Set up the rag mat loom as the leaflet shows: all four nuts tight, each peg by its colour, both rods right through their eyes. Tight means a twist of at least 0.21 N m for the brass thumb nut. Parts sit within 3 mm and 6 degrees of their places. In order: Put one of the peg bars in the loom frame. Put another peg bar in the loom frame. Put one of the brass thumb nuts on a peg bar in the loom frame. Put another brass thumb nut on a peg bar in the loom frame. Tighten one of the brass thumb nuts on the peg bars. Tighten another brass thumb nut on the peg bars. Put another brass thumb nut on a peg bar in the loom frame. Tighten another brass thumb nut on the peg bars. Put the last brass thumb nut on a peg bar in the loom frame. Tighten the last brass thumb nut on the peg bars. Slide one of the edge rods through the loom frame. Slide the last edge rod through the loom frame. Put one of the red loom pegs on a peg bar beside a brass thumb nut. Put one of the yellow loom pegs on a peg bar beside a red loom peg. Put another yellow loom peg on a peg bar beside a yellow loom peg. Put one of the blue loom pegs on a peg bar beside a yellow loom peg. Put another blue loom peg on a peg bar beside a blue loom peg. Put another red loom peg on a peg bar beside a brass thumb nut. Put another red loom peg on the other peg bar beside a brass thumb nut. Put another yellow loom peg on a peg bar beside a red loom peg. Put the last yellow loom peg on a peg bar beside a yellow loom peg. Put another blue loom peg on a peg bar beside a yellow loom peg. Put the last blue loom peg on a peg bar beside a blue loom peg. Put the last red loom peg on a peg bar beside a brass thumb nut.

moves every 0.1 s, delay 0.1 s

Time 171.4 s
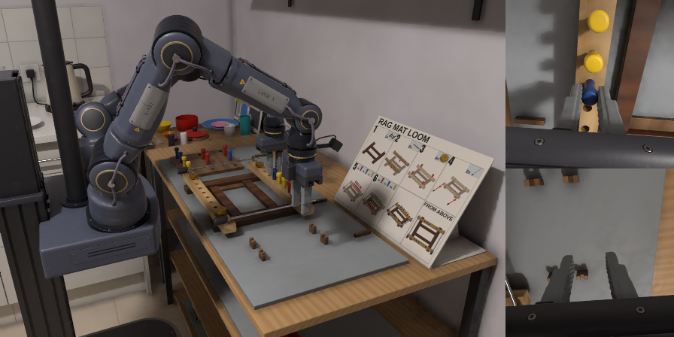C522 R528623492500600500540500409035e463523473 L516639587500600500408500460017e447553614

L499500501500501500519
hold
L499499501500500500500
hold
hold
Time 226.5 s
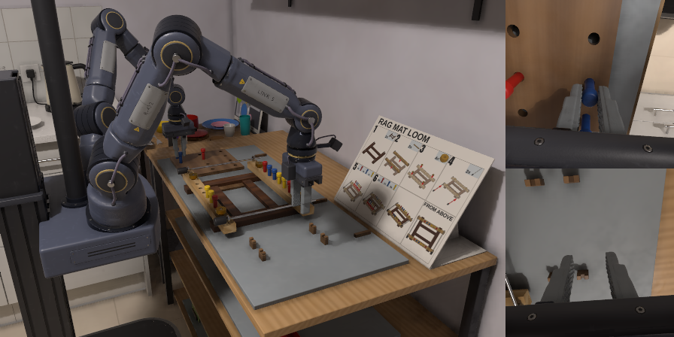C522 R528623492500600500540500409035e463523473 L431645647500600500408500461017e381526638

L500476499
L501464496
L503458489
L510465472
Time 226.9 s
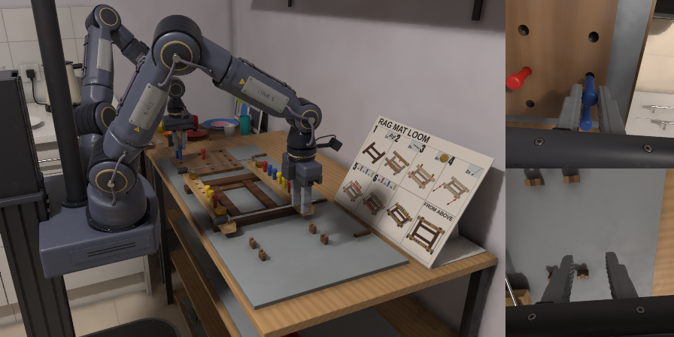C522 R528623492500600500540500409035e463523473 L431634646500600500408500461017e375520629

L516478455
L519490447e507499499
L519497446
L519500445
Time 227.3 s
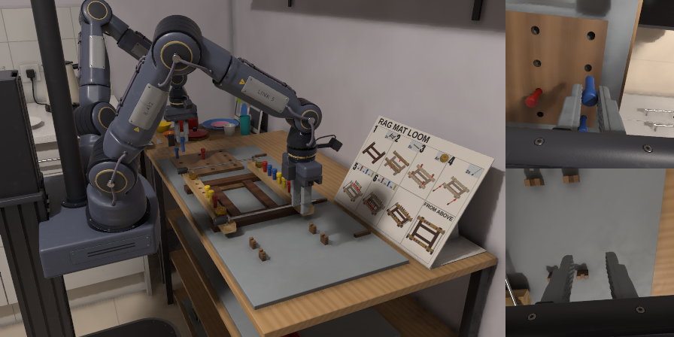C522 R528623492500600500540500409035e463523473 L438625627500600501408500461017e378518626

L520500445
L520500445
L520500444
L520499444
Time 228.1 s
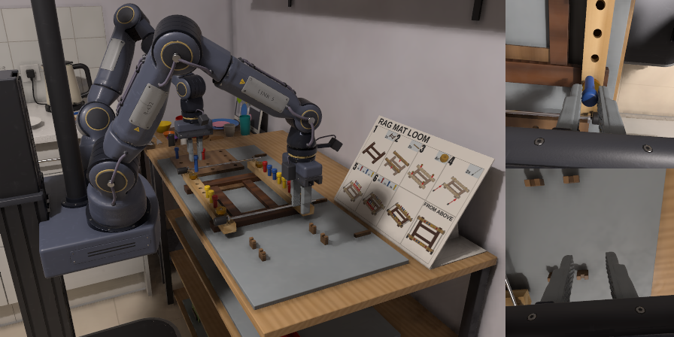C522 R528623492500600500540500409035e463523473 L456626579500600501408500461017e411524623

L515503457499500500500
L510507472
L506509484e519509493
L502507493e510507498
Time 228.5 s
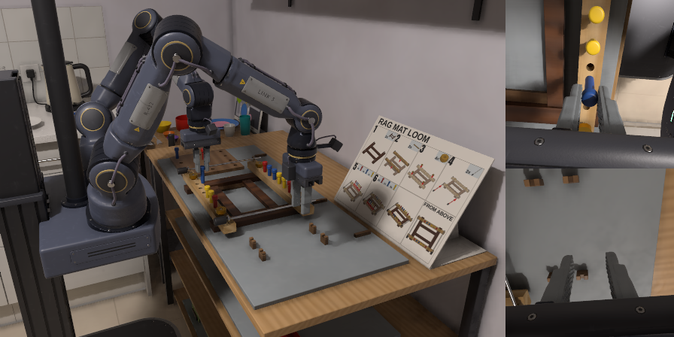C522 R528623492500600500540500409035e463523473 L461628563499600500408500461017e423528616

Le503503500
hold
hold
hold
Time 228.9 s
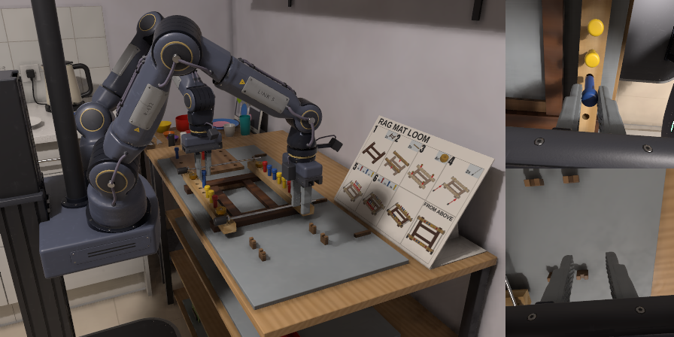C522 R528623492500600500540500409035e463523473 L462629562500600500408500461017e424528616

hold
L498499501
L498499502
hold
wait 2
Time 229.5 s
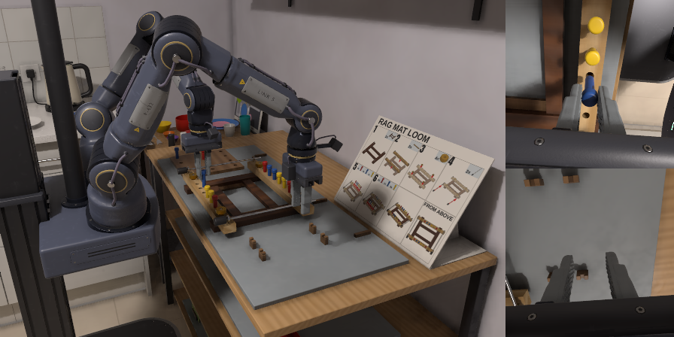C522 R528623492500600500540500409035e463523473 L462629562500600500408500460017e423528616

L498504501
L497509502
L498511502
L498511501
L498511501
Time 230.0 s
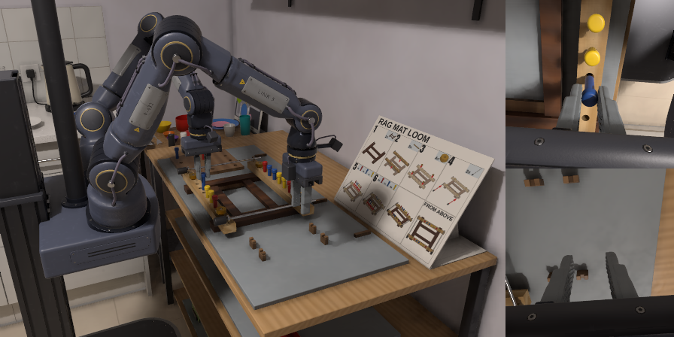C522 R528623492500600500540500409035e463523473 L461633563500600500408500461017e425530616

L499511501
L499511500
L499510500
L499506500
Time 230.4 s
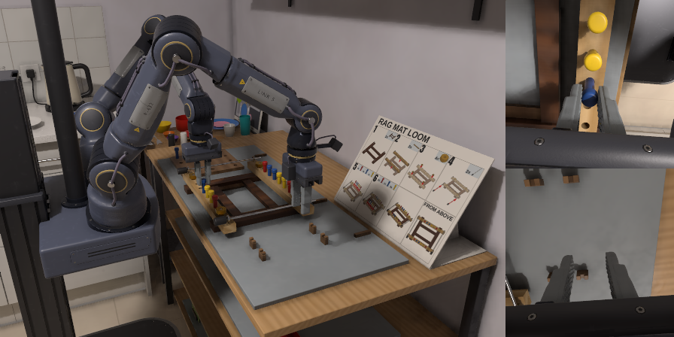C522 R528623492500600500540500409035e463523473 L461638563500600500408500461017e428531615

hold
hold
L499500501500500500519
hold
hold
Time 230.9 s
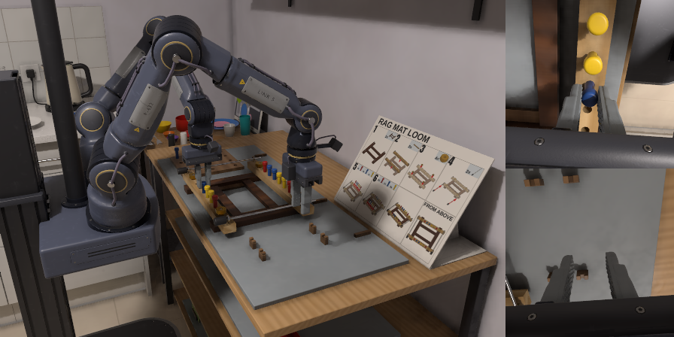C522 R528623492500600500540500409035e463523473 L461639563500600500408500461017e428532615

hold
hold
hold
L498498500
L498488500
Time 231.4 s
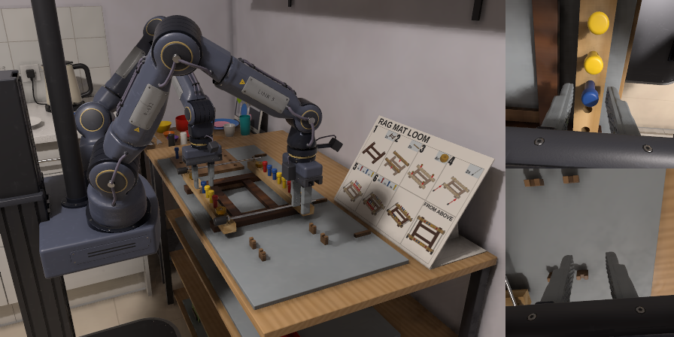C522 R528623492500600500540500409035e463523473 L461639563500600500408500460036e428532615

L497479504
L492481521
L484489539
L480496551
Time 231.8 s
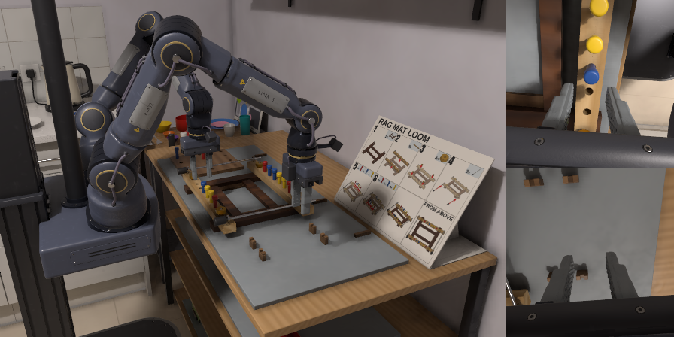C522 R528623492500600500540500409035e463523473 L458632572500600500408500461036e418527621

L478501555
L478503556e458494523
L477503556e458495518
L477502556e459495512
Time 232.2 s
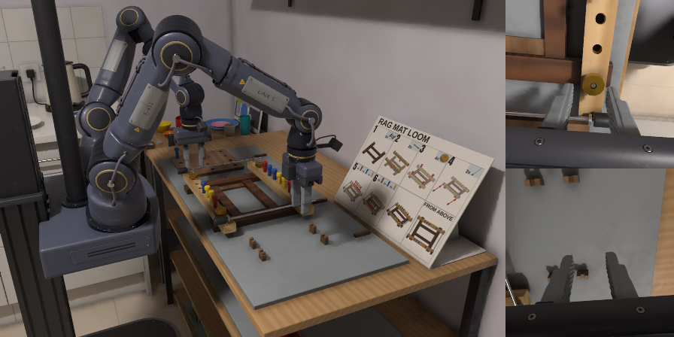C522 R528623492500600500540500409035e463523473 L449633596500600499408500461036e400524630

L478502555
L478503557
L477503557
L478502554
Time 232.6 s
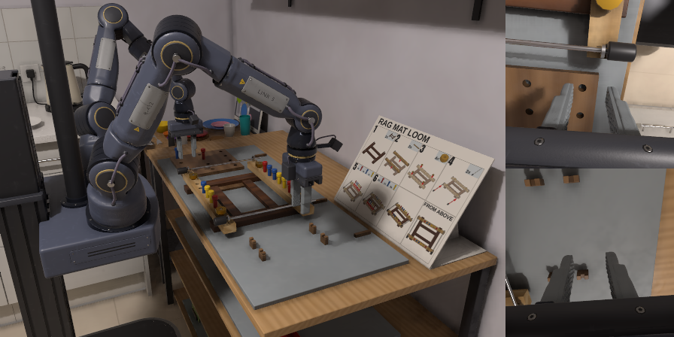C522 R528623492500600500540500409035e463523473 L440634620500600499408499460036e384522632

L478502555
L478502556
L478502555
L480502551
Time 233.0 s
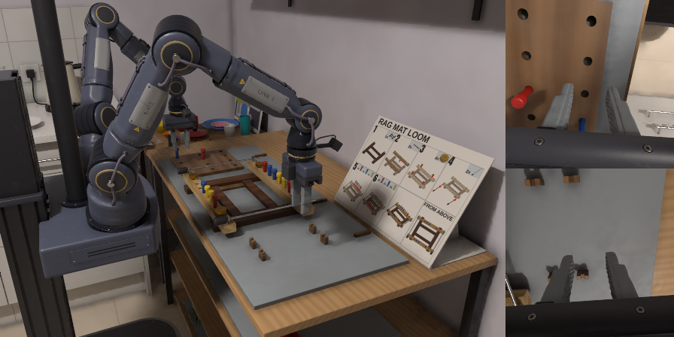C522 R528623492500600500540500409035e463523473 L431635644500600499408499460036e376522632

L482502545
L486502533
L490501522
L495500511
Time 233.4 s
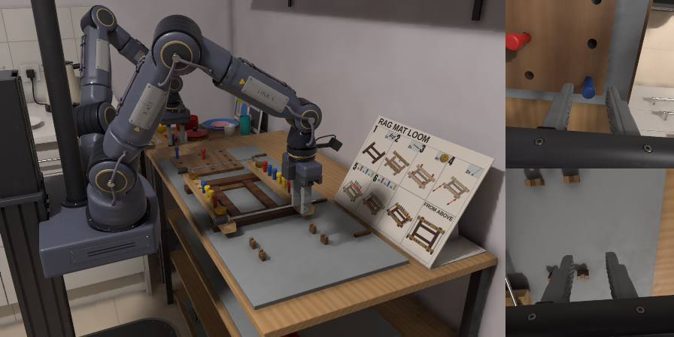C522 R528623492500600500540500409035e463523473 L425636659500600499408499461036e374524635

L498499503
hold
hold
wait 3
L500500498
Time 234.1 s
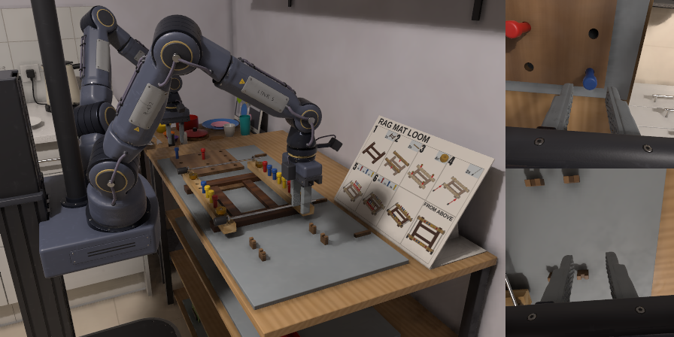C522 R528623492500600500540500409035e463523474 L425636660499600500408499461036e374524635

hold
hold
hold
L499507499
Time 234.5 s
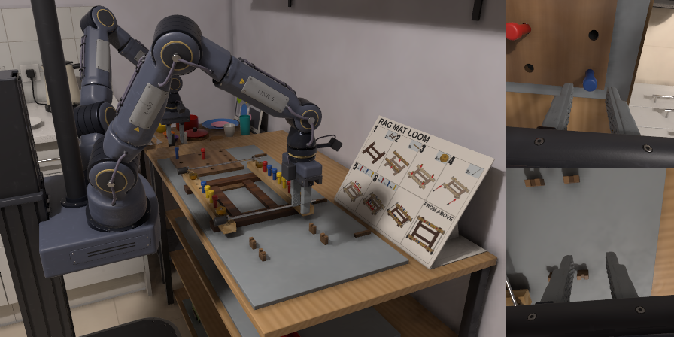C522 R528623492500600500540500409035e463523474 L425637660499600500408499461036e374524635

L499516499
L499518499
L499515499500500499477
L499510499
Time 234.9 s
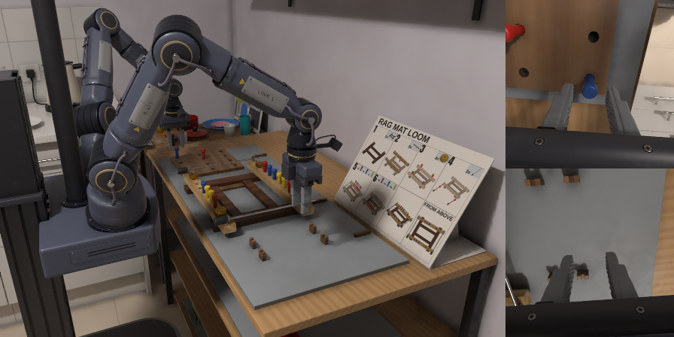C522 R528623492500600500540500409035e463523474 L425643660500600499408499460036e376527639

L499505499
hold
L499500500
hold
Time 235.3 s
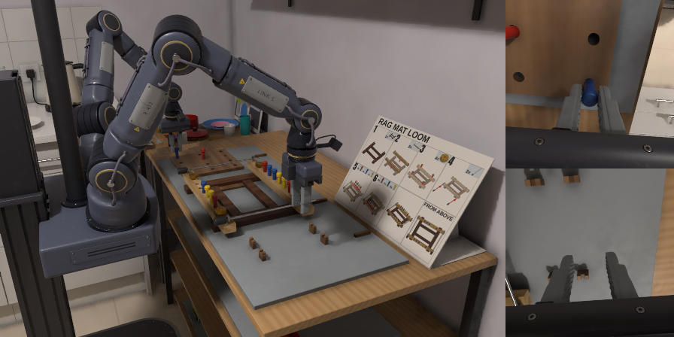C522 R528623492500600500540500409035e463523473 L425645659500600500408500460017e376528640

hold
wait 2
L499488499
L500475498
L502462494
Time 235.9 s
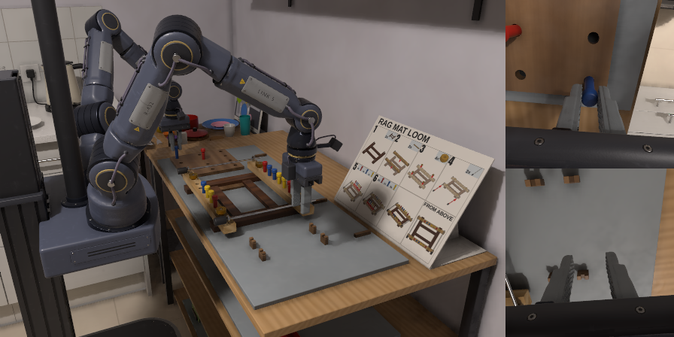C522 R528623493500600500540500409035e463523474 L425640659500600500408500460017e375525637

L504456487
L511465469
L517479452
L520492444
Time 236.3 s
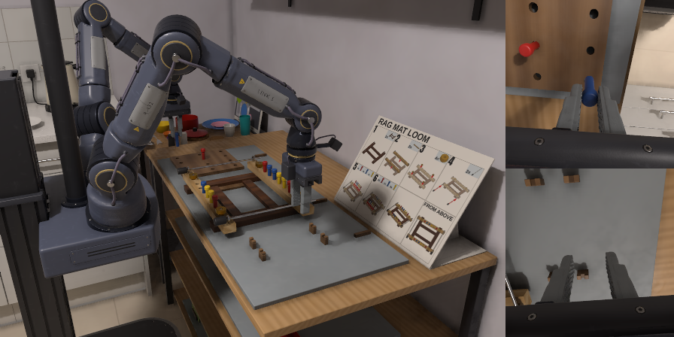C522 R528623492500600500540500409035e463523474 L430626647500600500408500460017e372518626

L521498444e507500501
L521500443
L521500442
L521500442
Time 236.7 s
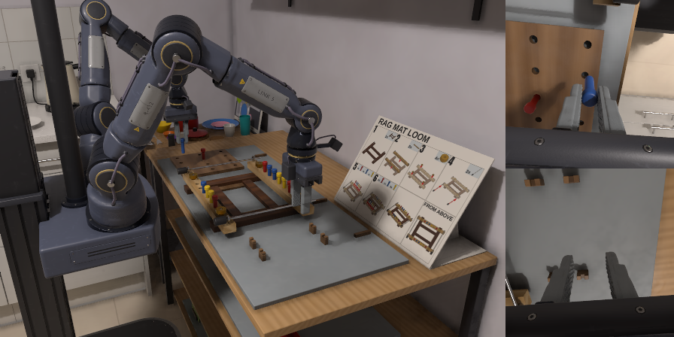C522 R528623492500600500540500409035e463523474 L439625623500600500408500460017e377518627

L521499442
L521499442
L521500443
L522500442
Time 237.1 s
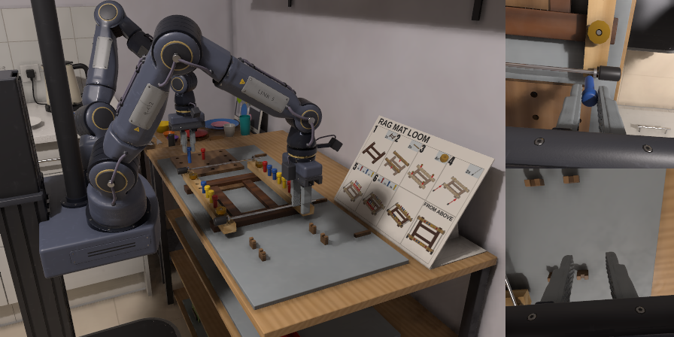C522 R528623492500600500540500409035e463523474 L448625598500600500408500461017e392521629

L520500444
L519501447e548512491
L516503455e542512488
L511507468
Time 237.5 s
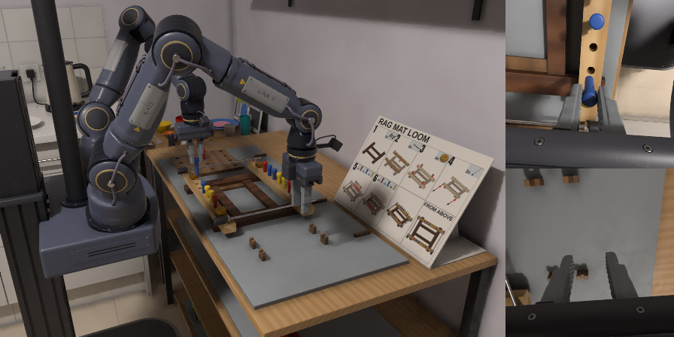C522 R528623492500600500540500409035e463523473 L456626575500600500408500460017e412526625

L506509482
L502506494500500500500
hold
L499500500
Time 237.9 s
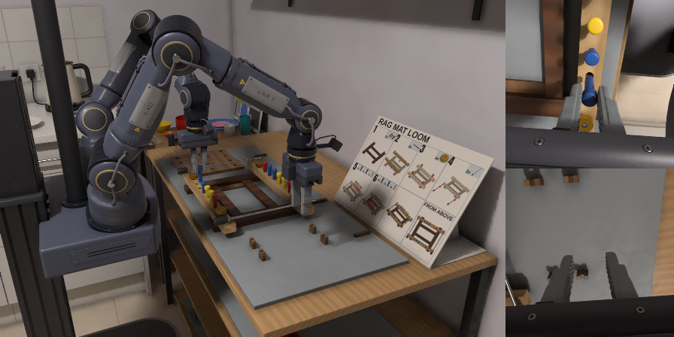C522 R528623492500600500540500409035e463523473 L458629570500600500408500460017e418527622

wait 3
L498499501
hold
hold
L499500501
hold
hold
L499504501
